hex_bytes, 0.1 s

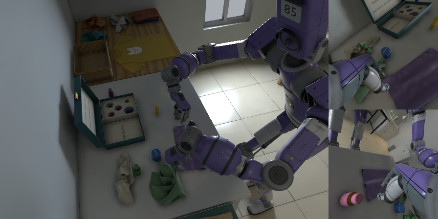R 30 900 795, -25 93 -27, 73 0 -69, 11, tips 15 29 124, 15 65 125, 7 44 74, -10 40 66. L 25 905 568, 34 93 15, 94 -33 -6, 11, tips 15 -28 125, 15 -65 125, 7 -44 74, -10 -40 66. Base. Camera 971, -3 72 69, 100 5 0

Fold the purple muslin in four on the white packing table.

7FF7E07B482B84789BE578008008008008008008008008008008008007F08217F081A7AD8CFB438008458008017BB800800800800800800800800800800
